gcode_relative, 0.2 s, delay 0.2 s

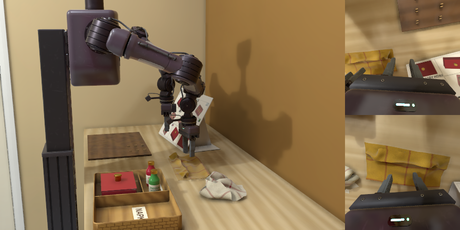R 424 9 75, 0 0 -100, -18 98 0, 56. L 374 220 137, 0 0 -100, 25 97 0, 39. Base. Camera 5 -1583 573, 21 96 -20, 98 -22 -1

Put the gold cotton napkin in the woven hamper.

T1 G91 G1 X3.1 Y6.5 Z-1.7 A0.1 B-0.4 C-3.6 S55.9
T2 G91 G1 X0.0 Y0.3 Z-0.1
